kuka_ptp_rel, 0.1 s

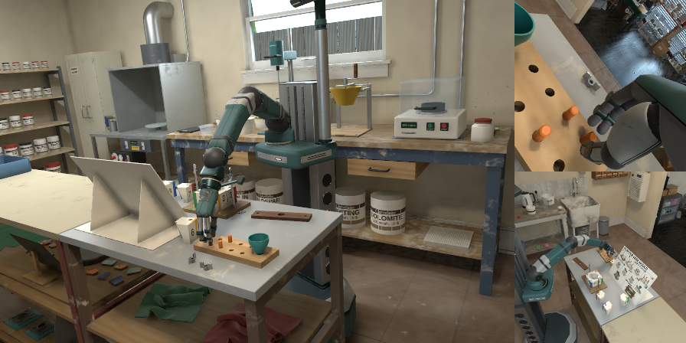R joints -33 61 59 22 -2, 682 425 867, 1 -2 -100, 82 57 0, 20, tips 15 29 124, 24 64 125, 6 64 126. Torso joints 612. Base. Camera 1182 1421 1346, -55 -79 -26, -81 59 -8

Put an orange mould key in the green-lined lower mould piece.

PTP_REL {A1 0.01, A2 0.15, A3 -0.12, A4 -0.03, A5 0.00}
GRIP(20.1)
